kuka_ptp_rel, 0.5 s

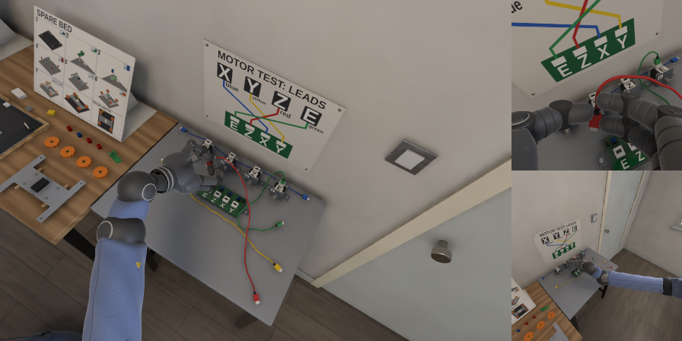R joints 15 31 -34 105 26 -59 143, 890 -300 169, 84 -20 -50, -41 -85 -34, 4, tips 0 -15 158, 15 9 159, -15 14 160. Torso joints 943. Base. Camera 493 -522 838, 54 12 -83, 43 -89 15

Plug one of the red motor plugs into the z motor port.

PTP_REL {A1 4.42, A2 5.31, A3 -4.23, A4 -18.50, A5 -4.23, A6 34.05, A7 -4.75}
GRIP(0.0)
